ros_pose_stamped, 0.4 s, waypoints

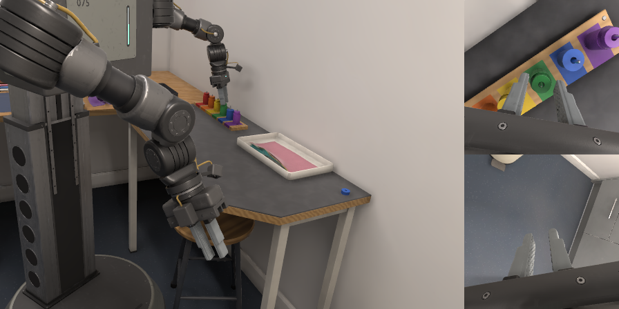R 608 -177 91, 52 5 -85, 84 10 53, 21. L 50 743 80, 25 6 -97, 26 -97 0, 36. Base. Camera 918 -718 563, -44 81 -40, 85 52 10
right_pose: {position: {x: 0.6083, y: -0.1774, z: 0.0905}, orientation: {x: 0.641, y: 0.717, z: 0.202, w: 0.184}}
right_gripper: {position: 0.0208}
left_pose: {position: {x: 0.0505, y: 0.7426, z: 0.0802}, orientation: {x: -0.983, y: -0.130, z: -0.129, w: 0.016}}
left_gripper: {position: 0.0359}
base: {forward: 0.0000, left: 0.0000, turn_left: 0.000}

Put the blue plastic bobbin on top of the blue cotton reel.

right_pose: {position: {x: 0.6084, y: -0.1777, z: 0.0904}, orientation: {x: 0.641, y: 0.717, z: 0.203, w: 0.184}}
left_pose: {position: {x: 0.0499, y: 0.7419, z: 0.1091}, orientation: {x: -0.983, y: -0.130, z: -0.129, w: 0.016}}
